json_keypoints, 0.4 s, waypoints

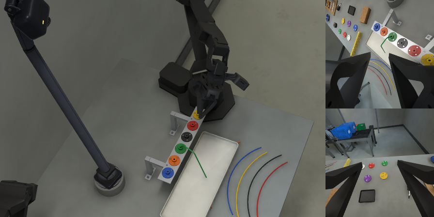R 267 -471 319, 87 27 -40, 27 -96 -7, 66. L 185 267 250, 11 -60 -79, -59 60 -54, 34. Camera 686 -435 1482, -40 43 -81, 79 61 -7
{"right": {"points": [162.2, -504.2, 366.9, 255.6, -430.1, 321.7, 278.7, -512.7, 315.8]}, "left": {"points": [172.1, 339.3, 345.2, 169.2, 283.6, 235.6, 201.3, 251.2, 264.5]}}

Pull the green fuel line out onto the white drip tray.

{"right": {"points": [162.2, -504.2, 366.8, 255.6, -430.1, 321.7, 278.7, -512.7, 315.7]}, "left": {"points": [161.5, 276.1, 307.4, 171.3, 249.9, 187.7, 184.1, 203.0, 211.2]}}
